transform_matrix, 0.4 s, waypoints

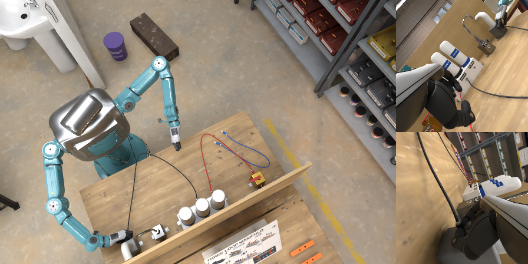R 711 -200 47, 42 20 -88, 7 96 25, 1, tips 19 35 106, 18 58 108, 7 45 63. L 479 339 179, 36 -5 -93, -81 47 -34, 14, tips 18 -27 106, 17 -67 108, 6 -43 74. Base. Camera 1064 106 1897, -32 21 -93, 61 79 -3
right matrix: -0.903 0.070 0.424 0.711 0.170 0.965 0.201 -0.200 -0.395 0.254 -0.883 0.047; gripper: 0.001; thumb: 0.019 0.035 0.106; index: 0.018 0.058 0.108; middle: 0.007 0.045 0.063
left matrix: -0.458 -0.812 0.362 0.479 -0.880 0.473 -0.051 0.339 -0.130 -0.342 -0.931 0.179; gripper: 0.014; thumb: 0.018 -0.027 0.106; index: 0.017 -0.067 0.108; middle: 0.006 -0.043 0.074
base: 0.000 0.000 0.000

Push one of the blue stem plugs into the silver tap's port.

right matrix: -0.910 0.075 0.409 0.711 0.172 0.963 0.206 -0.199 -0.378 0.257 -0.889 0.048; gripper: 0.002; thumb: 0.019 0.034 0.106; index: 0.018 0.059 0.108
left matrix: -0.457 -0.812 0.363 0.479 -0.880 0.473 -0.051 0.339 -0.130 -0.342 -0.930 0.178; thumb: 0.018 -0.027 0.107; middle: 0.006 -0.043 0.073
